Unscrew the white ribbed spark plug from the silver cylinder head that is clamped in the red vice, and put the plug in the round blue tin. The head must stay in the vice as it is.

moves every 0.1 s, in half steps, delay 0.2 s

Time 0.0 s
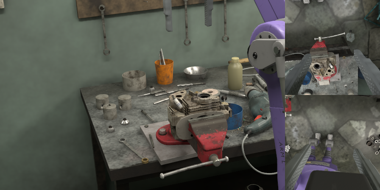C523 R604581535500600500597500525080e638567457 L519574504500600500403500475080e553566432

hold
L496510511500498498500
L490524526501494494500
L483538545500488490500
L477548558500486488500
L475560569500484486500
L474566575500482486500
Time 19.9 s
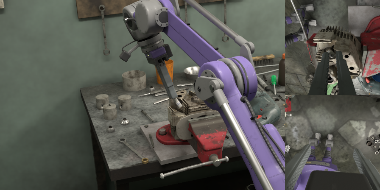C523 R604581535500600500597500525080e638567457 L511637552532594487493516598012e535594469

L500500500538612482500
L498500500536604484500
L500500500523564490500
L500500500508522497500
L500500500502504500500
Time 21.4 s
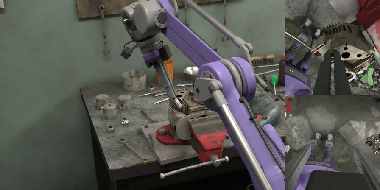C523 R604581535500600500597500525080e638567457 L511637552534593487509511599005e534595469

L500502500460390517500
L502502500460388517500
L502502500460388517500
L502502500460388517500
L502502498460388517500
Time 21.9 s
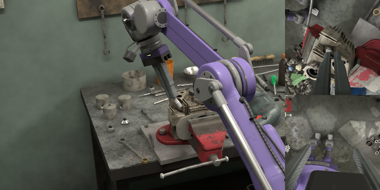C523 R604581535500600500597500525080e638567457 L511637552534593486420536548005e534595469

L502502498460388517500
L502502498458388517500
L502502500458390517500
L502502500460390517500
L502502500460388517500
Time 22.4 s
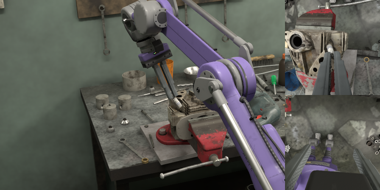C523 R604581535500600500597500525080e638567457 L511637552534593487416523451005e534595469

L502502500460388517500
L502502500460390517500
L502500500460388517500
L502500500460388517500
L502500500460388517500
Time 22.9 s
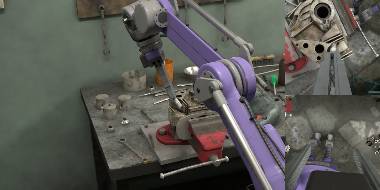C523 R604581535500600500597500525080e638567457 L511637552533593486512481402005e534595469

L502500500462388516500
L502500500462388516500
L502502500460388517500
L502502500460388517500
L502502500464396516510
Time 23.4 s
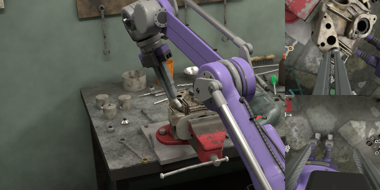C523 R604581535500600500597500525080e638567457 L511637552534593486585464462005e534595469

L502502500477436510507
L502502500490476504500
L500500500
L498500500504508499500
L498498500517548493500
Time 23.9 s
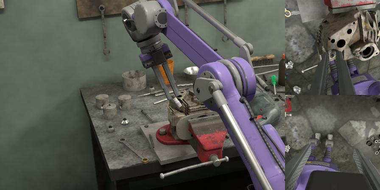C523 R604581535500600500597500525080e638567457 L511637552534593486592470526012e534595469

L500498500532588487500
L500500500538606484500
L500500500540610483500
L500500500540612483500
L500500500540612483500
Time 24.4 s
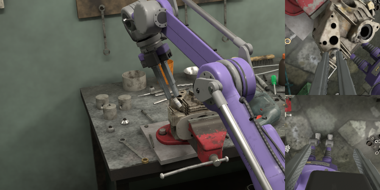C523 R604581535500600500597500525080e638567457 L511637552534593486578464448012e534595469

L500500500540610483500
L500500500540610483500
L500500500540610483500
L500500500540612481500
L500500500540612481500
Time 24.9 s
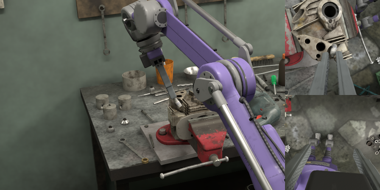C523 R604581535500600500597500525080e638567457 L511637552534593486486491401012e534595469

L500500500540610483500
L500500500540610483500
L500500500542610483500
L500500500542610481500
L500500498540612483500
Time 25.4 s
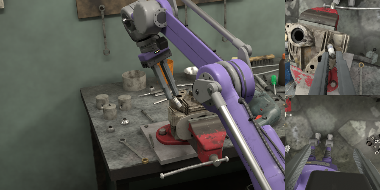C523 R604581535500600500597500525080e638567457 L511637552534593486410528466012e534596470

L500500500540612483500
L500500500542610483500
L500500500542610483500
L500500500542610483500
L500500500540610483500
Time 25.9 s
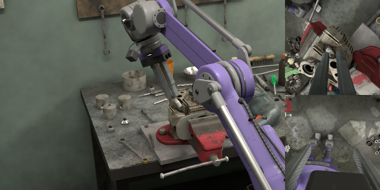C523 R604581535500600500597500525080e638567457 L511637552535593486436534569012e534596470

L500500500540610483500
L500500500542610481500
L500500500542610481500
L500500500542610483500
L500500500540604483500
